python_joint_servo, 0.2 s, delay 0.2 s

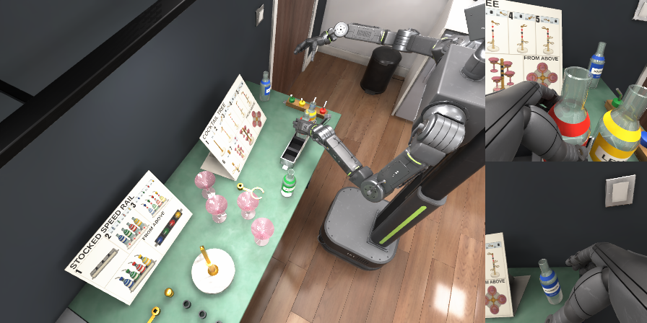R joints 48 47 -45 70 95 -39 23, 664 -266 271, 13 76 -64, 98 -17 0, 81, tips 13 -11 103, 18 88 105, 3 90 105, -10 90 102, -23 85 87. L joints 7 13 -26 98 23 -40 52, 517 13 129, 14 -74 -66, -98 -18 -1, 50, tips 13 -9 105, 17 -70 105, 3 -72 105, -10 -70 102, -23 -67 92. Torso joints 880. Base. Camera 303 946 1205, 29 -46 -84, -87 -49 -3
right.servo_j([0.839, 0.827, -0.784, 1.224, 1.653, -0.679, 0.398])
right.gripper.move(0.081)
right.move_thumb(0.013, -0.011, 0.103)
right.move_index(0.018, 0.088, 0.105)
right.move_middle(0.003, 0.090, 0.105)
right.move_ring(-0.010, 0.090, 0.102)
right.move_little(-0.023, 0.085, 0.087)
left.servo_j([0.114, 0.219, -0.461, 1.715, 0.397, -0.703, 0.901])
left.gripper.move(0.050)
left.move_thumb(0.013, -0.009, 0.105)
left.move_index(0.017, -0.070, 0.105)
left.move_middle(0.003, -0.072, 0.105)
left.move_ring(-0.010, -0.070, 0.102)
left.move_little(-0.023, -0.067, 0.092)
torso.move(0.880)
base.move(0.000, 0.000, 0.000)

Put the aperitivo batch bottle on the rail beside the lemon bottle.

right.move_thumb(0.013, -0.011, 0.104)
right.move_index(0.018, 0.089, 0.105)
right.move_ring(-0.010, 0.091, 0.102)
right.move_little(-0.023, 0.088, 0.085)
left.servo_j([0.110, 0.215, -0.471, 1.655, 0.405, -0.643, 0.879])
left.gripper.move(0.035)
left.move_thumb(0.014, -0.030, 0.101)
left.move_index(0.018, -0.059, 0.104)
left.move_middle(0.003, -0.065, 0.104)
left.move_ring(-0.010, -0.067, 0.102)
